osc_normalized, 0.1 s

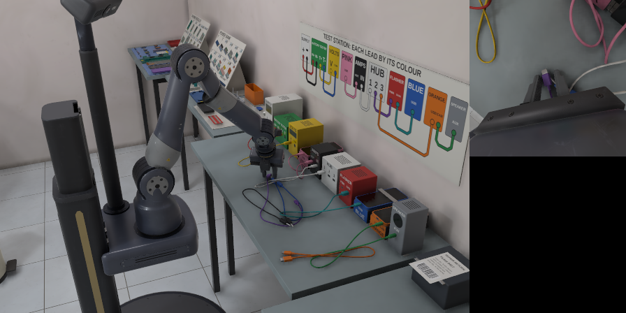R 478 87 817, 23 34 -91, 82 -57 0, 28. Base. Camera -89 -1303 1638, 27 85 -45, 95 -32 -4

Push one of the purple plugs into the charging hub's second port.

[-0.002, 0.000, -0.008, 0.000, 0.000, 0.000, 0.50, 0.000, 0.000, 0.000]
